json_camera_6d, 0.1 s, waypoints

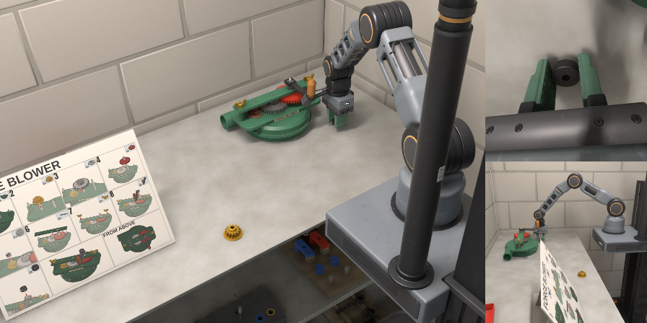R 290 -127 1723, 8 78 62, -42 -53 73, 29. Base. Camera 1015, -7 -78 -62
{"arm": {"position": [0.290, -0.127, 1.723], "rotation": [-0.902, 0.317, -0.292, -0.424, -0.533, 0.732], "gripper": 0.029}, "base": [0.000, 0.000, 0.000]}

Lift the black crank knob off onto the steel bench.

{"arm": {"position": [0.291, -0.124, 1.725], "rotation": [-0.901, 0.319, -0.294, -0.427, -0.533, 0.731], "gripper": 0.000}, "base": [0.000, 0.000, 0.000]}
